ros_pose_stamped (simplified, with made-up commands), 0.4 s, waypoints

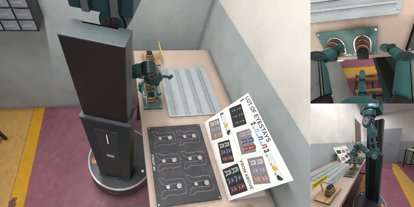R 138 -163 91, 0 0 -100, -96 29 0, 98, tips 0 -57 152, 49 29 152, -49 28 152. Base. Camera -618 -240 979, 60 4 -80, 19 -98 10
pose: {position: {x: 0.1378, y: -0.1631, z: 0.0909}, orientation: {x: 0.596, y: -0.803, z: 0.000, w: 0.002}}
gripper: {position: 0.0976}
thumb: {thumb_x: 0.0000, thumb_y: -0.0574, thumb_z: 0.1524}
index: {index_x: 0.0494, index_y: 0.0285, index_z: 0.1525}
middle: {middle_x: -0.0493, middle_y: 0.0285, middle_z: 0.1524}
base: {forward: 0.0000, left: 0.0000, turn_left: 0.000}

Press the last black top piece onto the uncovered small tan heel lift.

pose: {position: {x: 0.1760, y: -0.2156, z: 0.1304}, orientation: {x: 0.596, y: -0.802, z: 0.040, w: 0.016}}
gripper: {position: 0.1003}
thumb: {thumb_x: 0.0000, thumb_y: -0.0585, thumb_z: 0.1520}
index: {index_x: 0.0503, index_y: 0.0295, index_z: 0.1524}
middle: {middle_x: -0.0501, middle_y: 0.0291, middle_z: 0.1519}
